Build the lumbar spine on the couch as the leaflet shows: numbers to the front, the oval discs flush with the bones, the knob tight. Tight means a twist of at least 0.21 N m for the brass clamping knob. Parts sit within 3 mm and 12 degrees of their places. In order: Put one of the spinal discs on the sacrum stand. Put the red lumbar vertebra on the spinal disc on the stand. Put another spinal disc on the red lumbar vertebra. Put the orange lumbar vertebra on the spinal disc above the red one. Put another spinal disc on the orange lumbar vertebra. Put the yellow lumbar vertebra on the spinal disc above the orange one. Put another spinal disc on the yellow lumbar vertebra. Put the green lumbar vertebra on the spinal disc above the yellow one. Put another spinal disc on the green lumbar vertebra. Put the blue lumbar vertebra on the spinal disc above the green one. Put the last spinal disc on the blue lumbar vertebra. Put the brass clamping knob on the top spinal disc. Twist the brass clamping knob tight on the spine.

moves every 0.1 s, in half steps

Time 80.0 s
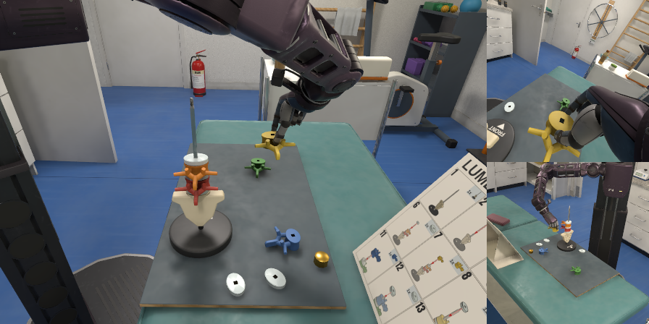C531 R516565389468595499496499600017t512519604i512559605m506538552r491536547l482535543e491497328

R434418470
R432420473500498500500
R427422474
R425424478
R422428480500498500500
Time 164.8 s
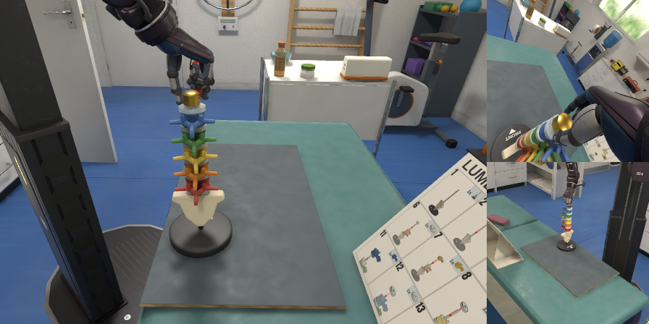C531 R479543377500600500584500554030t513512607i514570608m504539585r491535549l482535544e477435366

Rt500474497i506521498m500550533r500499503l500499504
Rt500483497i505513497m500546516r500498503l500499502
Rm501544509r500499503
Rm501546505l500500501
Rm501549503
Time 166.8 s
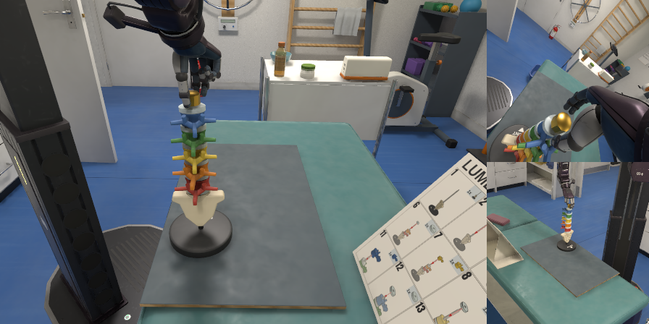C531 R479543377500600500516500599044t513512604i520569605m505567605r492533555l482533550e480435368

R498500502500392500500t500501500i500499500m500501500
R497500504500392500500t500505500i500496500m500499500r500500499
R497500504500392500500t500499500i500499500m500499500r500501500
R499498504500392502500t500506499i500497499m500495499r500500499
R499498504500392502500t500499500i500499500m500500501r500500501
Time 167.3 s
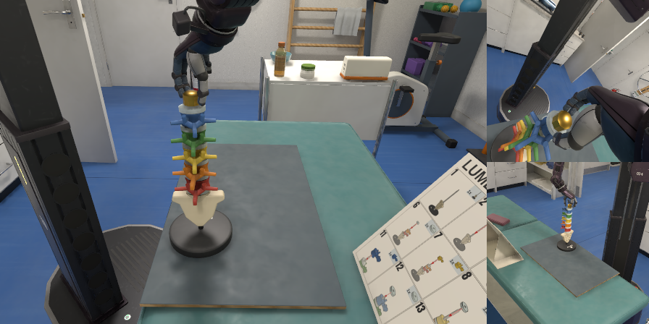C531 R479543377500600500428500569036t513516604i520565605m505565605r492534555l482533550e484435373

R498500502498394500500t500506499i500497500m500498500r500500499
R498500502500392500500t500498500i500500501r500500501
R497498504500392502500m500499500
R497498504498392502500i500501500
R497500504498392500500
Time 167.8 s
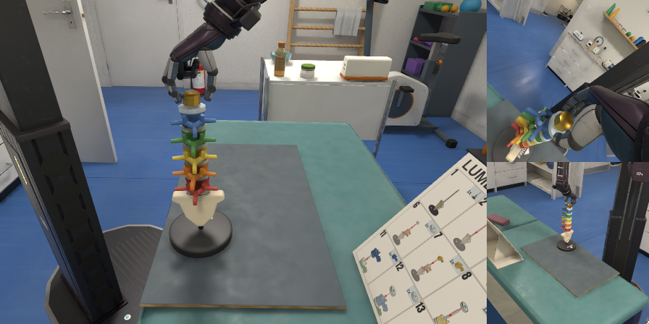C531 R479543377500600500402500481037t513515604i520565606m505565605r492534556l482533550e489435379

R497500504500392500500
R498498502500392502500
R498498502500392500500
R500498502500396500500
R499500504500408500500
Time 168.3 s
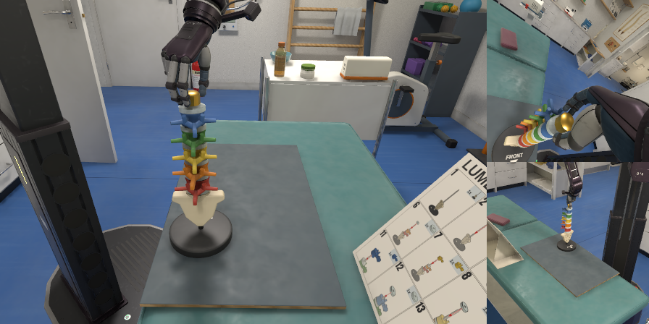C531 R479543377500600500458500409038t513514604i520565605m505565605r492534556l482533550e492435383

R499500504500428500500
R502502502500460498500
R504506501
R504510501498498500500
R502512502
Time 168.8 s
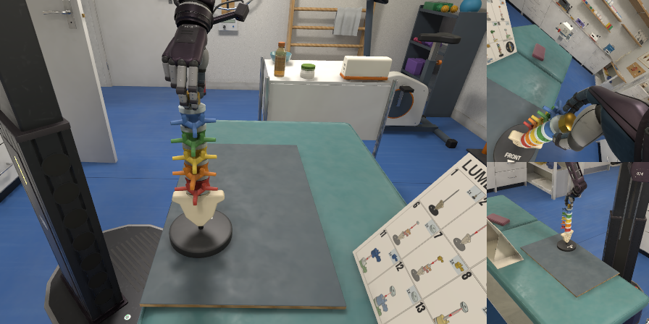C531 R480544377500600500482500402038t513514604i520565605m505565605r492534556l482533550e492439382

hold
hold
Rt500501501i500499500m500499500
Rt500505500i500495500m500495500
Rt500505500m500495500
Rt500505500i500495500m500499500
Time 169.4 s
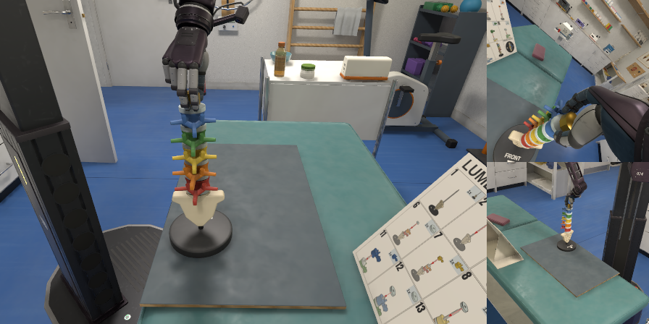C531 R480545377500600500482500402030t513518604i520560605m505562606r492534556l482533550e492440381

Rt500504500i500495500
Rt500504500i500495500
Rt500504500i500495500
Rt500504500i500494500
Rt500504500i500494500
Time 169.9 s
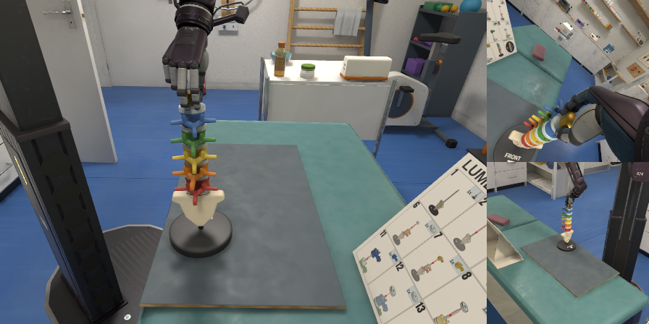C531 R480545377500600500482500402024t513523605i520555606m505563605r492534556l482533550e492440381

Rt500504500i500498500
Rt500504498i499496498m500497499r500500499
Rt501511496i499493497m500494498r500500498l500500498
Rt501517494i498489496m500491497r500500497
Rl501500498
Rr500500498l501500498
Rr500500498
